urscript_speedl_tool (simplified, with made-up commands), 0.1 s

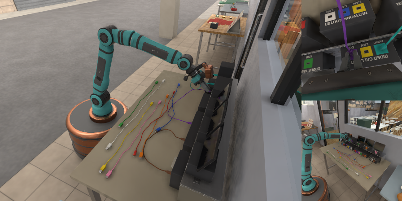R 368 612 950, 67 67 -32, 43 0 91, 11. Camera 783, 1 60 80, 100 -1 0

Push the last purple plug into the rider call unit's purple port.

speedl(in_tool([-0.025, -0.009, 0.023, 0.00, 0.00, 0.00]), a=5)
rq_move(254)
